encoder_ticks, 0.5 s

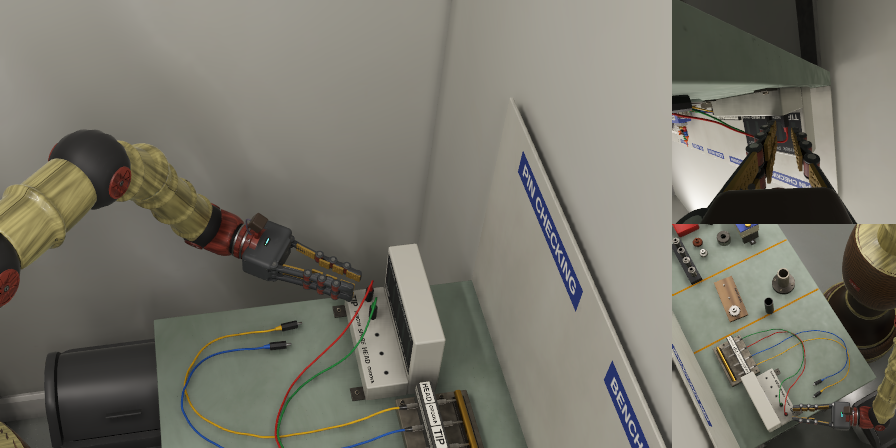R joints -44 65 21 66 -93 84 -23, 719 284 73, 76 -65 -6, 65 75 9, 24. Torso joints 297. Camera 355 -683 1400, 22 62 -75, 95 -31 3
1547,2784,2286,2800,989,3007,1788,24,297

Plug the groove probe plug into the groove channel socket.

1531,2789,2245,2727,1186,3038,1858,24,297
